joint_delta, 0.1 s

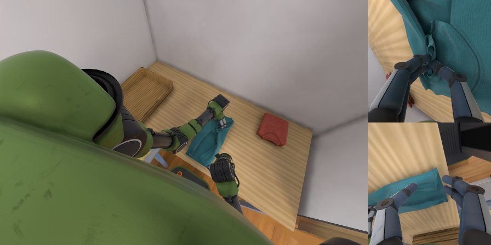R joints -52 -26 136 -32 -87 -114, 275 -50 102, 0 14 -99, -96 28 3, 50, tips 0 -34 145, 12 33 147, -12 33 147. L joints -15 18 78 -4 -91 -97, 551 19 32, -15 -56 -82, 35 74 -57, 0, tips 0 7 146, 12 -5 148, -12 -5 147. Torso joints 658. Base. Camera 85 34 843, 38 25 -89, 55 -84 0

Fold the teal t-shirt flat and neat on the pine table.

R554532480523519443505t500498500i500502500m500502500 L500500499500500500500t500475485i500521489m500518490 B500500500
